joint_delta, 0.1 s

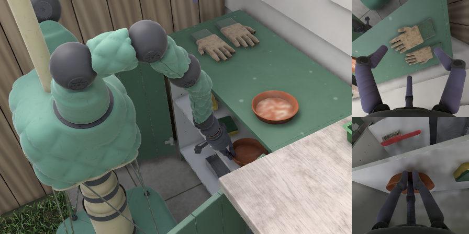R joints 9 80 54 35 -129 27 100, 515 -106 499, 38 -11 -92, -20 96 -20, 12. L joints -1 39 0 86 -24 58 14, 605 210 1028, 0 0 -100, 0 100 0, 102. Torso joints 264. Camera -53 -1049 1723, 26 69 -67, 89 -44 -11

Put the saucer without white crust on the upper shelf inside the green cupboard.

R506577438456515489471488 L500499500501500500500500
